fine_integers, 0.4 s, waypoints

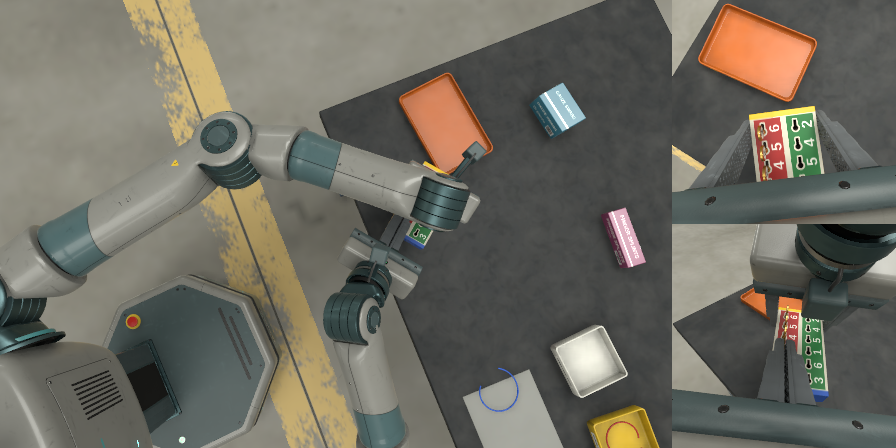R 737 103 148, 67 46 -59, 57 -82 -1, 2. L 825 133 107, 30 20 -93, 57 -82 0, 80. Camera 569 43 1038, 5 10 -99, 91 -42 0
73683,10254,14758,-24622,-7605,-12548,159,82522,13342,10713,-28494,-8974,-5308,7983

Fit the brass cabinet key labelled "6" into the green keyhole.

73708,10241,17545,-24624,-7606,-12557,33,82479,13335,10798,-28513,-8963,-5259,6959
